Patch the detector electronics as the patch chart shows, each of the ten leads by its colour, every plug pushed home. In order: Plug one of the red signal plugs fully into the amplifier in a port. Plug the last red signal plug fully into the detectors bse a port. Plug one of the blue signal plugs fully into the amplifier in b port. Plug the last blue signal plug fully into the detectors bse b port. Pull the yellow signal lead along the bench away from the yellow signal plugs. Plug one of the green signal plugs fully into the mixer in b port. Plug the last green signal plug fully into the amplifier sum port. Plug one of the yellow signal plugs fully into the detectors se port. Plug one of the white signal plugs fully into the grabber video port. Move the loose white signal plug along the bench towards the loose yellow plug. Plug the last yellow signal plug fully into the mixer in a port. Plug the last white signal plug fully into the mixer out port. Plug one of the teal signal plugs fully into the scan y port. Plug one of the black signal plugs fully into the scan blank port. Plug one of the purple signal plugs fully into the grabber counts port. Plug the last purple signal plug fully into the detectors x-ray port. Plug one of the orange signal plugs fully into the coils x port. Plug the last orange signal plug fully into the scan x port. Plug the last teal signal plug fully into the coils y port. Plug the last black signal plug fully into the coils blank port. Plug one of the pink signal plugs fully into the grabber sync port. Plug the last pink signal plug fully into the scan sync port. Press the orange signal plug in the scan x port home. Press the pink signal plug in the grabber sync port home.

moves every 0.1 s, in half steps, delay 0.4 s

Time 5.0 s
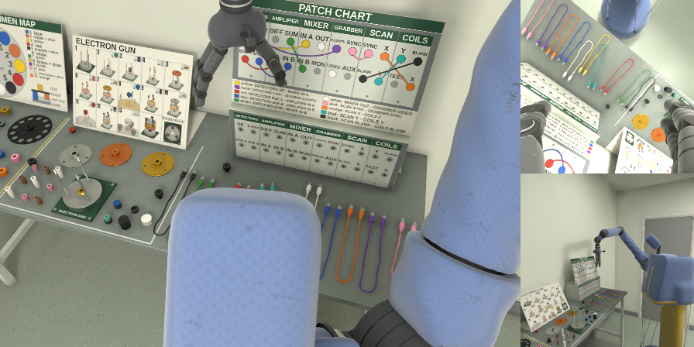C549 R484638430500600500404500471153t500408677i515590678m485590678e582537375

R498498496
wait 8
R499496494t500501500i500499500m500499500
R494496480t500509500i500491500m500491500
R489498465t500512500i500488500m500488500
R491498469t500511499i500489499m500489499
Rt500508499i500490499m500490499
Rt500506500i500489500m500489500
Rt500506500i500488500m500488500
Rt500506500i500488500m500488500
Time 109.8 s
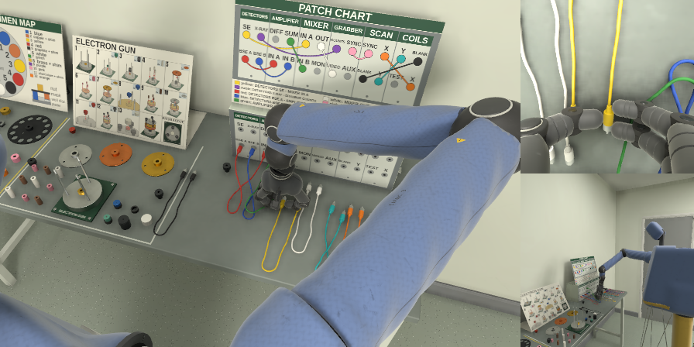C549 R512747433506598516405501530007t500485658i515513660m485514660e582610361

Rt500505498i500497498m500495498
Rt500506498i500496498m500494497
hold
hold
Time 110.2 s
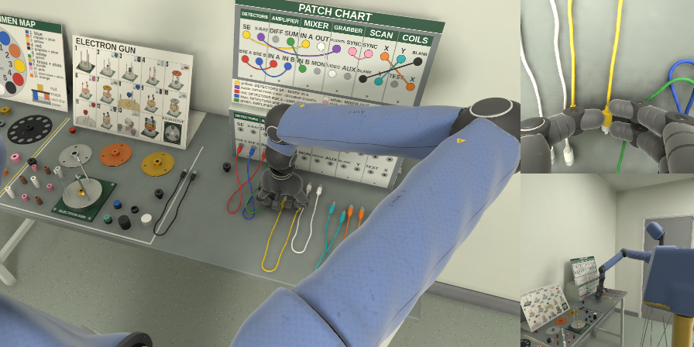C549 R512747433506598516405501530005t500485658i515511661m485514661e582610361

R498496496
R495488492
R493472489
R492454483e507472488
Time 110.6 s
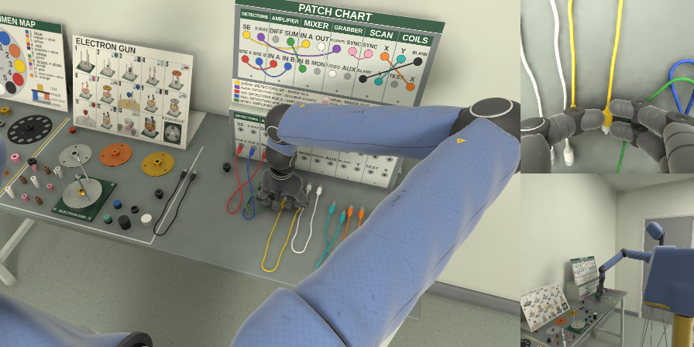C549 R512747433506598516405501530005t500485659i515511660m485514661e582610361

R490434478
R488418474
R487406468
R483400466e505438477
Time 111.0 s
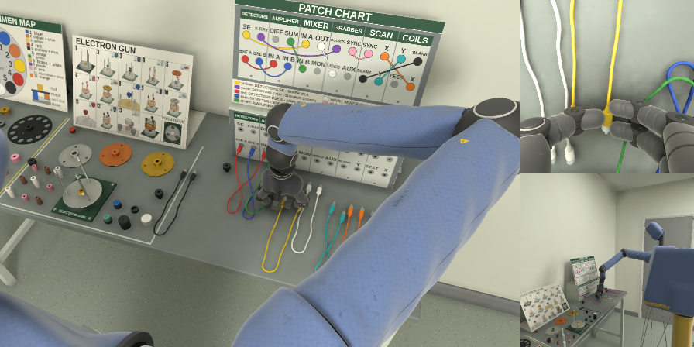C549 R511744431505598517405500530005t500485659i515511661m485514661e584607359

R473398464
R459402463498498499500
R444412461
R433422460
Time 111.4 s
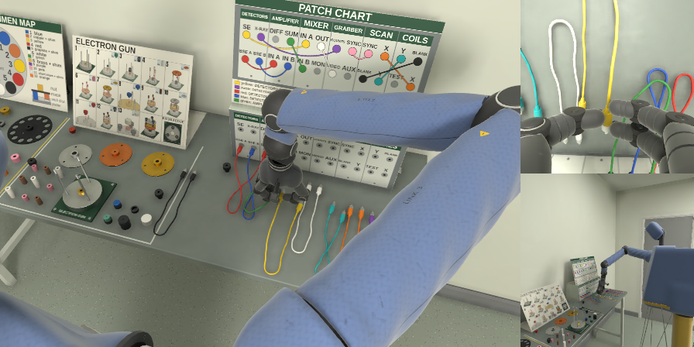C549 R510729426505598517405500530005t500485659i515511661m485514661e586599355

R421430460e458442521
R414436461e440414524
R411438461498498499500e435414525
R411440468e439438526
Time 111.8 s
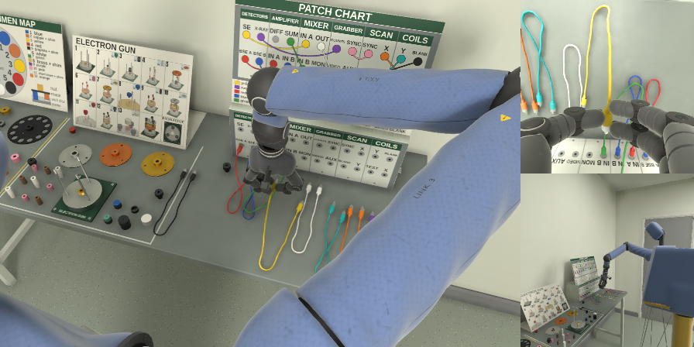C549 R503709419505598517404500529005t500485659i515511661m485514661e585586353

R410452493e437462536
R413470526e433480548
R430494563
R451514587499498502500
